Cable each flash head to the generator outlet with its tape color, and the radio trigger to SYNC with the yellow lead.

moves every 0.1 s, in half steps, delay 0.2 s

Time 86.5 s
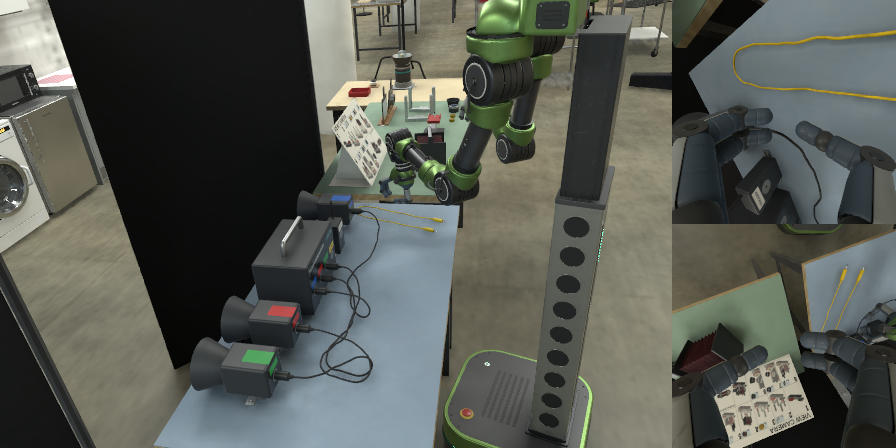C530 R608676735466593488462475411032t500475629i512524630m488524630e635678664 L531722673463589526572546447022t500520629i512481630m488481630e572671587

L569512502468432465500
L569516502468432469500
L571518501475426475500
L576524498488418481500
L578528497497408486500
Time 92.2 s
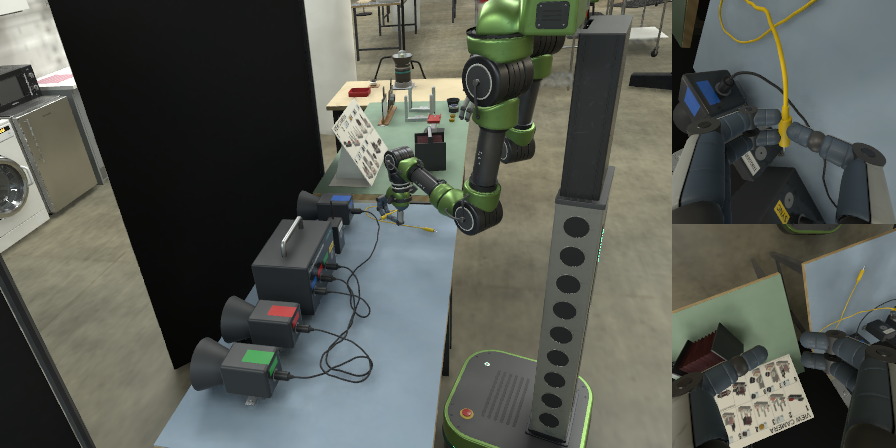C530 R608676735466593488462475411032t500475629i512524630m488524630e635678664 L521722641463583541543554428004t500511626i512489630m488491630e581679559

L413528469449572493500
L418532473453562484500t500487493
L427534482459552479500
L442534488469542480500
L455534492482536487500
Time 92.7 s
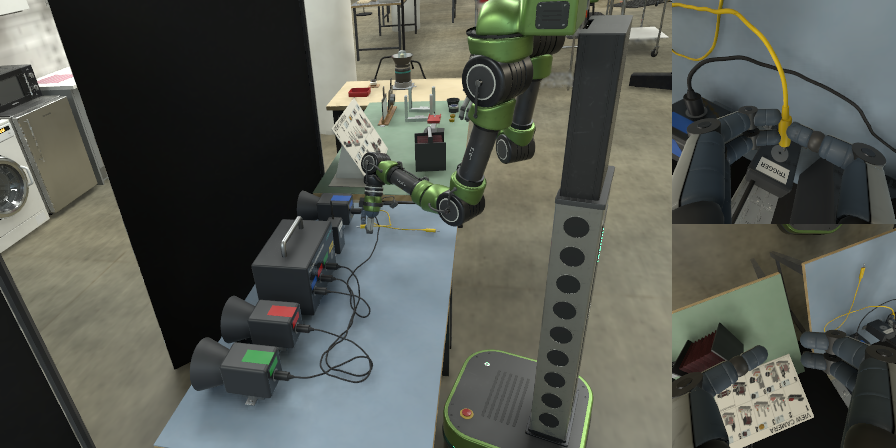C530 R608676735466593489462475411032t500475629i512524630m488524630e635678664 L504728635482595527496526404004t500511626i512489630m488491630e571676569

L470528495493528495500
Lt500489495i500515490
L495506498501508502500t500490496i500514491m500511493
Lt500492497i500512492m500509494
hold
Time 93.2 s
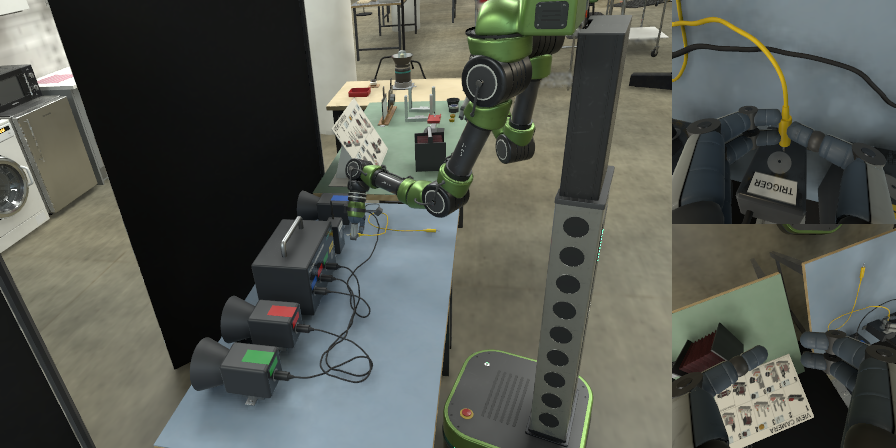C530 R608676735466593488462475411032t500475629i512524630m488524630e635678664 L497734634494598519477517404005t500512627i512489630m488491630e563673576

hold
L489496501500508500500
L481494503500514500500
L478494505
L480496504
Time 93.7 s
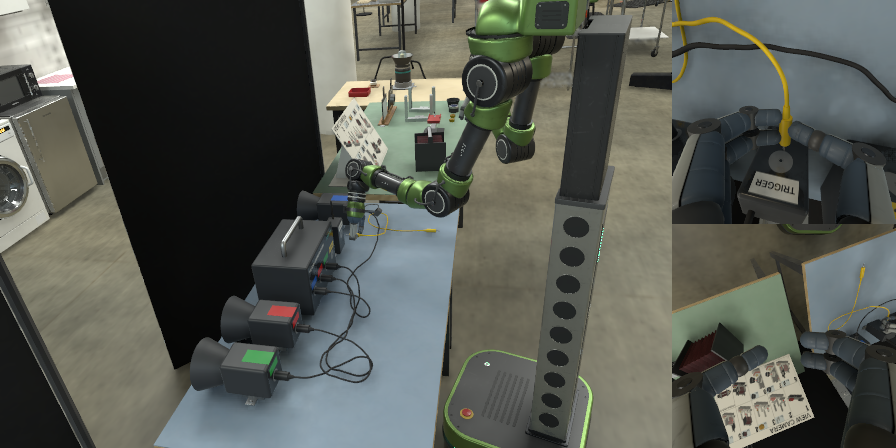C530 R608676735466593488462475411032t500475629i512524630m488524630e635678664 L496734634494598519474517405005t500513628i512490630m488491630e562673576

L483498502
L485498501
L485498501
L483498502t500489494i500512492m500510494
Lt500488493i500513491m500511493
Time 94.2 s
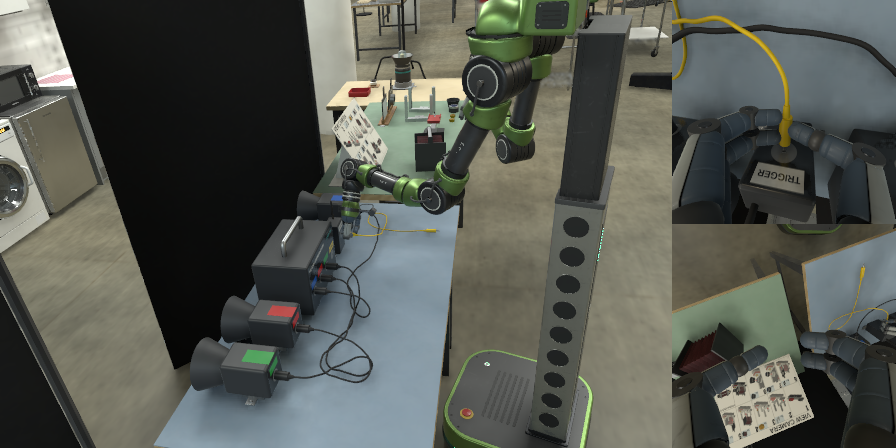C530 R608676735466593488462475411032t500475629i512524630m488524630e635678664 L492734635494598519471517406005t500513628i512490630m488491630e560671578

Lt500486491i500514490m500512492
Lt500485490i500515489m500513491
Lt500485491i500516489m500514491
hold
hold
